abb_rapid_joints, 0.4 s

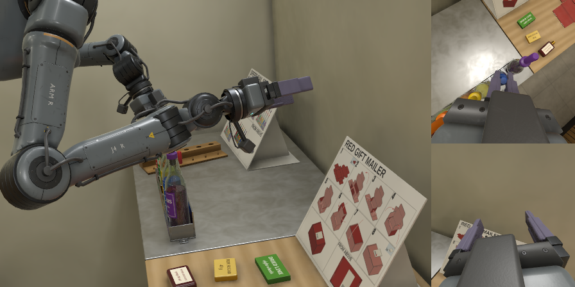R joints -33 29 2 133 22 -14 -8, 460 -365 462, 99 -13 3, -14 -87 47, 94. L joints 13 50 -38 126 -60 -32 59, 359 122 274, 25 -49 -83, -89 -45 -1, 15. Torso joints 634. Base. Camera -253 -1412 788, 42 85 -32, 88 -47 -9
T_ROB_R: MoveAbsJ [-33.2,28.8,1.7,133.2,22.3,-14.3,-7.7], vmax, fine, tool0;
T_ROB_R: g_MoveTo 94.0;
T_ROB_L: MoveAbsJ [12.8,50.0,-37.9,125.6,-60.0,-31.8,59.3], vmax, fine, tool0;
T_ROB_L: g_MoveTo 14.8;
Set_torso [633.5];
Set_base [0.0,0.0,0.0];

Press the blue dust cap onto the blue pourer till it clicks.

T_ROB_R: MoveAbsJ [-33.2,28.8,1.8,133.4,22.3,-14.4,-7.7], vmax, fine, tool0;
T_ROB_L: MoveAbsJ [13.9,49.3,-38.5,125.3,-61.7,-32.8,60.5], vmax, fine, tool0;
T_ROB_L: g_MoveTo 28.8;
